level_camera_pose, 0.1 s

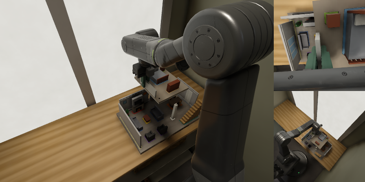R 31 481 539, -1 100 -1, 85 2 52, 8. Base. Camera 731, -1 70 71, 100 2 0
R508620385499600499585502552008 B500500500

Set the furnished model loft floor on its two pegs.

R519619389500600500585500552000
